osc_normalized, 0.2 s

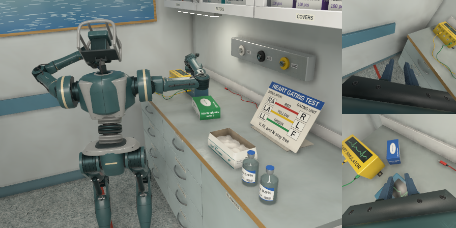R 494 -580 121, 63 -29 -72, -39 -92 3, 30. L 510 74 223, 66 -31 -68, -43 -90 0, 28. Base. Camera -1596 -229 722, 92 -7 -39, -10 -99 -6

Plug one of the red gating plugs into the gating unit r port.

[0.000, -0.181, -0.049, -0.046, 0.019, 0.063, 0.45, 0.000, 0.000, 0.000, 0.000, 0.000, 0.000, 0.50, 0.000, 0.000, 0.000]
